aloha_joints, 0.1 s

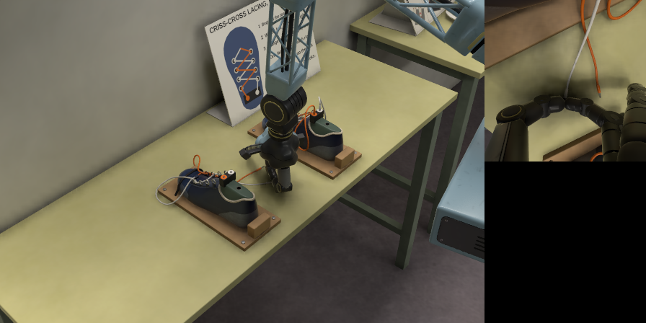R joints 6 62 -5 112 -2 -1 35, 641 -125 6, 12 -10 -99, 76 -63 15, 0, tips 0 -13 158, 30 115 165, 0 8 160, -30 114 165. Torso joints 693. Base. Camera 60 969 1087, 41 -66 -63, -86 -52 -2
[0.097, 1.080, -0.092, 1.949, -0.042, -0.019, 0.604, 0.00, 0.000, -0.013, 0.158, 0.030, 0.115, 0.165, 0.000, 0.008, 0.160, -0.030, 0.114, 0.165, 0.693, 0.000, 0.000, 0.000]

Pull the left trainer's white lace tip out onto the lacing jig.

[0.096, 1.080, -0.092, 1.949, -0.042, -0.019, 0.604, 0.09, 0.000, -0.022, 0.158, 0.030, 0.119, 0.161, 0.000, 0.016, 0.160, -0.030, 0.120, 0.161, 0.693, 0.000, 0.000, 0.000]
